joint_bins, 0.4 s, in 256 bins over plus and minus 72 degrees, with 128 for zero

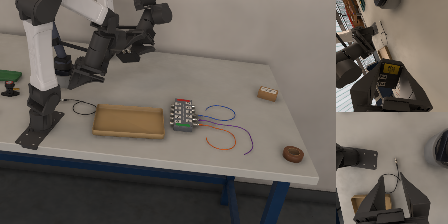R joints 61 -3 123 74 81 42, 86 -135 76, -26 -14 -96, -32 95 -5, 43. L joints 30 -13 131 38 42 11, 201 66 117, -13 -78 -61, 44 51 -75, 49. Camera 553 -1230 693, -11 85 -51, 98 19 11

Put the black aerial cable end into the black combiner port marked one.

132 128 138 118 128 131 145 113 148 125 101 104 148 152
